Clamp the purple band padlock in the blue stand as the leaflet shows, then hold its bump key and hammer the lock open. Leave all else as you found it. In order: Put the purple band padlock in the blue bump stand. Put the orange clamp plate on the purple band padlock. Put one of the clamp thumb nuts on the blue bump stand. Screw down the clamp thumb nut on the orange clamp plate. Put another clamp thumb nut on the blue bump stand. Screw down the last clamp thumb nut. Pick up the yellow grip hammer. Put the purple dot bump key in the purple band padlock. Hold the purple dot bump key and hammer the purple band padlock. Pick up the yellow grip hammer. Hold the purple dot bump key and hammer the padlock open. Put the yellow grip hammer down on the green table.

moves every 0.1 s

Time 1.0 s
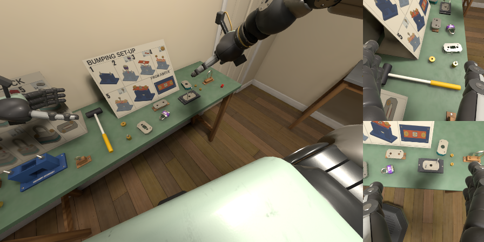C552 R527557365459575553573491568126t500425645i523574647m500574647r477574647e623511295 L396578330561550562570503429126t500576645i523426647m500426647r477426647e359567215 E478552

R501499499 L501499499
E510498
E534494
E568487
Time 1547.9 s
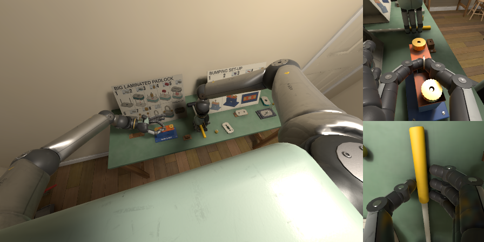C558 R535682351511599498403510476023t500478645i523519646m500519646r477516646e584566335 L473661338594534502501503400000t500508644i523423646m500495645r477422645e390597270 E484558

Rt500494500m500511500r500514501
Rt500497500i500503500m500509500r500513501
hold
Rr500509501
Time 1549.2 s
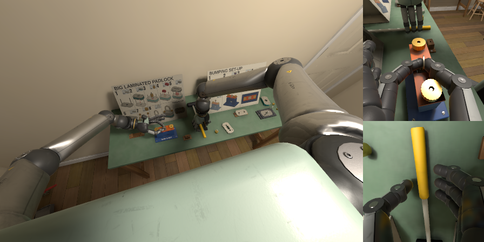C558 R535679351511599498404510476033t500474645i523524646m500525647r477525647e584564335 L473661338594534502501503400000t500508644i523423646m500494645r477422645e390597270 E484558

R501499499501500502500i500500501m500499500
R501499499503500504500t500505498i500498499m500497499r500498499
R502500499503499505500t500502500i500498500m500498500r500499500
R502501499503499506500t500501500i500499500m500499500
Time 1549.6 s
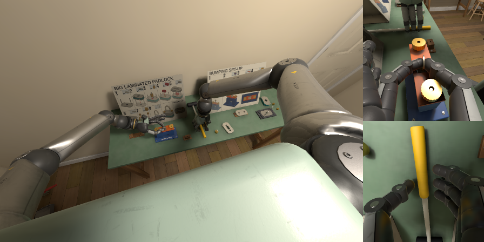C558 R535680351506600500403506475027t500477644i523522646m500522646r477524646e589564334 L473661338594534502501503400000t500508644i523423646m500494645r477422645e390597270 E484558

R502501499503499505500t500504499i500497500m500498500r500499500
R502502499503499504500t500500501i500499500m500499500
R501505499502500503500t500501500r500500501
R501507499501500502500t500498500r500498500
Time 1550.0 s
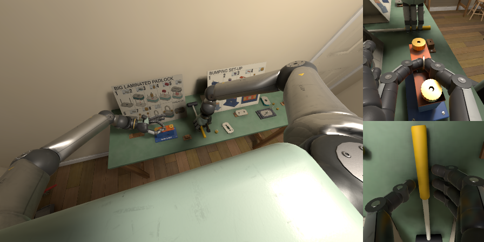C558 R535681351500600504403501474025t500478645i523521647m500521646r477524646e594565332 L473661338594534502501503400000t500508644i523423646m500494645r477422645e390597270 E484558

R500505499t500499500r500498500
hold
Ri500501500
hold
R501500499t500501500i500500501m500499500r500499500
Rt500505500i500497501m500495500r500495500
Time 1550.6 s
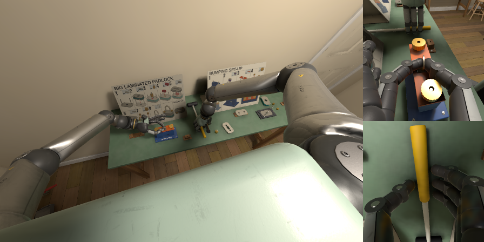C558 R535682351499600504403500474025t500478645i523520646m500521646r477521646e594566331 L473661338594534502501503400000t500508644i523423646m500494645r477422645e390597270 E484558

hold
Rt500505500i500495500m500495500r500495500
Rt500505500i500494500m500495500r500495500
Rt500505500m500495500r500495500
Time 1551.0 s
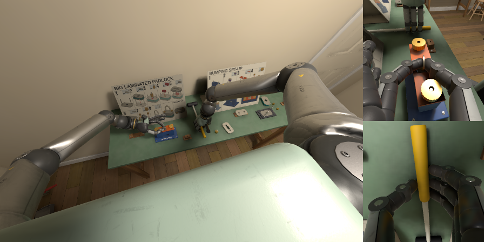C558 R535682351499600504403500474015t500482645i523516647m500516647r477516647e594566331 L473661338594534502501503400000t500508644i523423646m500494645r477422645e390597270 E484558

Rt500499500i500495500m500500499r500495500
Rt500499500i500497500m500501500r500501500
Rt500510496i500496498m500495498r500496498
Rt500519492i500492497m500490497r500492497
Rt500525488i500489495m500487495r500488495
Rt500523489m500487495r500487495
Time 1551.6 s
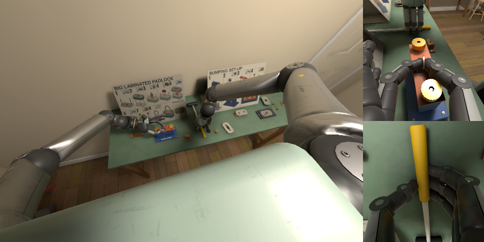C558 R535682351499600504403500474012t500485644i523514646m500514646r477514646e594566331 L473661338594534502501503400000t500508644i523423646m500494646r477422645e390597270 E484558

Ri500488495
Ri500488496
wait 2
R501498500499500503500
R501496500498501506500
R502495500498501510500
